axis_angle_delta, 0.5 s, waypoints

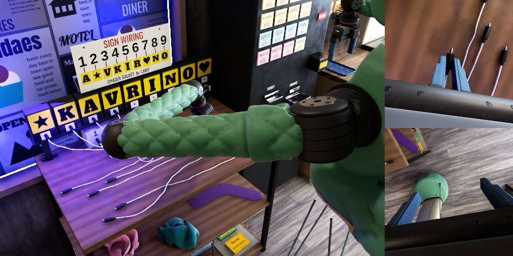R 508 -403 366, 0 0 -100, 0 -100 0, 110. L 778 72 62, 8 -41 -91, -98 -18 0, 12. Base. Camera -305 800 928, 70 -42 -57, -53 -85 -2

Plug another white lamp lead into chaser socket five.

right position: 0.0 0.0 0.0; rotation: -0.79 -0.61 0.10 0.1
left position: 3.7 8.5 1.9; rotation: 0.00 -0.01 1.00 30.4; gripper: 0.0
base: 0.0 0.0 0.0
